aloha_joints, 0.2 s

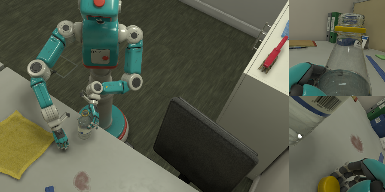R joints 75 37 -79 62 81 -42 -9, 481 -150 761, 0 0 -100, 86 52 0, 25, tips 10 14 82, 14 48 83, 3 48 83, -8 42 80, -19 44 72. L joints 46 6 -59 98 -26 -73 128, 443 -58 861, 66 -59 -46, -71 -69 -12, 49, tips 12 7 81, 14 -53 83, 3 -52 84, -8 -51 81, -20 -71 66. Torso joints 266. Camera 1154 13 2029, -59 13 -80, 7 99 11
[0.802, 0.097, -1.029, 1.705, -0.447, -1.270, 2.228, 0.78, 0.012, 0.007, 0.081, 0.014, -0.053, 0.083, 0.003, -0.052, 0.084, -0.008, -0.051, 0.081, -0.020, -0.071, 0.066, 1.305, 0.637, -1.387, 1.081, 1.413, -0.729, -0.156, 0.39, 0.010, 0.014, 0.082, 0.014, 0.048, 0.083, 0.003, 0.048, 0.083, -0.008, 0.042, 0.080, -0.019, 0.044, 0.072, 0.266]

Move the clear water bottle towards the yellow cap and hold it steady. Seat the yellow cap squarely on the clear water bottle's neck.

[0.801, 0.098, -1.029, 1.701, -0.448, -1.268, 2.230, 0.54, 0.009, -0.011, 0.083, 0.013, -0.043, 0.082, 0.003, -0.040, 0.081, -0.008, -0.047, 0.080, -0.020, -0.071, 0.066, 1.331, 0.655, -1.360, 1.103, 1.467, -0.779, -0.245, 0.15, 0.011, 0.025, 0.080, 0.014, 0.041, 0.081, 0.003, 0.044, 0.082, -0.008, 0.042, 0.080, -0.019, 0.044, 0.072, 0.266]
